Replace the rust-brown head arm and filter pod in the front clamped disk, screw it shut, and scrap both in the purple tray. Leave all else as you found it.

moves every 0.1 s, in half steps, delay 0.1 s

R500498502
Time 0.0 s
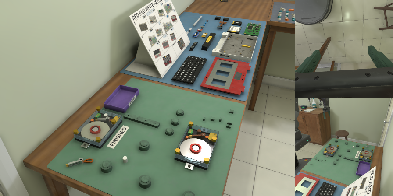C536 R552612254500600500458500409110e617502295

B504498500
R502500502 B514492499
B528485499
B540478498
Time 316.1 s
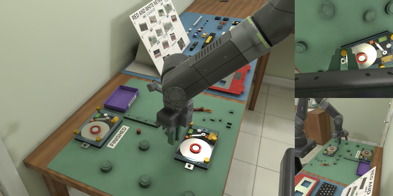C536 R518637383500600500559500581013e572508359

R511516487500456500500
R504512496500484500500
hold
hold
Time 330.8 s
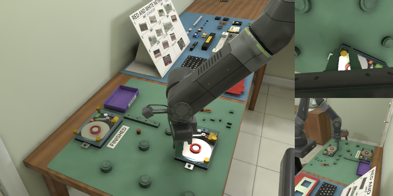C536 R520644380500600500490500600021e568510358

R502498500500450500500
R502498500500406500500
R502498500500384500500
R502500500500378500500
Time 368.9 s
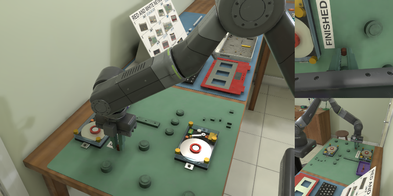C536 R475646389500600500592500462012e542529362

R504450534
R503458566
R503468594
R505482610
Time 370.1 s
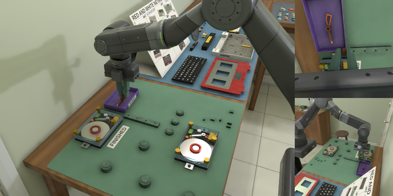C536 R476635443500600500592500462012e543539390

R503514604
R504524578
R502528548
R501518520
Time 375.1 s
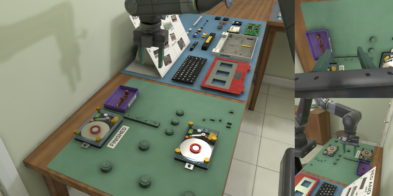C536 R501611454500600500592500462060e562522391

hold
hold
hold
hold
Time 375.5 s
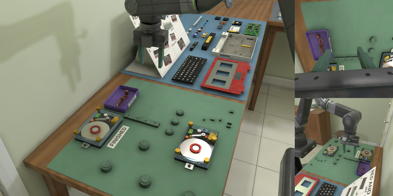C536 R501611454500600500592500462060e562522391

done
